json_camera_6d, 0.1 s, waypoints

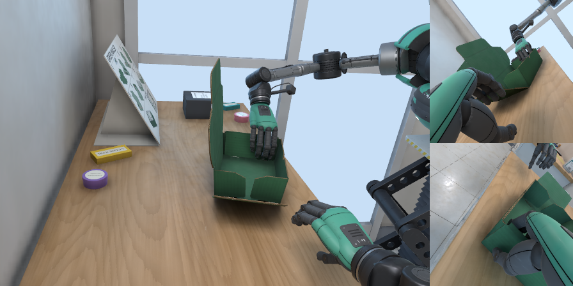R 148 24 1028, -7 94 34, 15 35 -93, 13, tips 19 46 121, 21 75 127, 3 72 126, -14 67 124, -28 61 109. L 185 171 632, -28 40 87, 18 92 -36, 48, tips 15 -16 124, 21 -78 125, 4 -78 125, -12 -78 122, -27 -81 109. Base. Camera 454, 8 -91 -41
{"right": {"position": [0.148, 0.024, 1.028], "rotation": [0.986, 0.012, 0.163, 0.149, 0.346, -0.926], "gripper": 0.013, "thumb": [0.019, 0.046, 0.121], "index": [0.021, 0.075, 0.127], "middle": [0.003, 0.072, 0.126], "ring": [-0.014, 0.067, 0.124], "little": [-0.028, 0.061, 0.109]}, "left": {"position": [0.185, 0.171, 0.632], "rotation": [0.941, -0.059, 0.332, 0.183, 0.916, -0.356], "gripper": 0.048, "thumb": [0.015, -0.016, 0.124], "index": [0.021, -0.078, 0.125], "middle": [0.004, -0.078, 0.125], "ring": [-0.012, -0.078, 0.122], "little": [-0.027, -0.081, 0.109]}, "base": [0.000, 0.000, 0.000]}

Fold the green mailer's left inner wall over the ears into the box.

{"right": {"position": [0.148, 0.029, 1.030], "rotation": [0.987, 0.008, 0.159, 0.146, 0.351, -0.925], "gripper": 0.000, "thumb": [0.017, 0.063, 0.112], "index": [0.022, 0.067, 0.126], "middle": [0.003, 0.070, 0.127], "ring": [-0.014, 0.065, 0.124], "little": [-0.027, 0.057, 0.109]}, "left": {"position": [0.135, 0.165, 0.635], "rotation": [0.959, -0.034, 0.282, 0.142, 0.918, -0.370], "gripper": 0.048, "thumb": [0.015, -0.016, 0.124], "index": [0.021, -0.078, 0.126], "middle": [0.004, -0.078, 0.125], "ring": [-0.012, -0.078, 0.122], "little": [-0.027, -0.081, 0.109]}, "base": [0.000, 0.000, 0.001]}
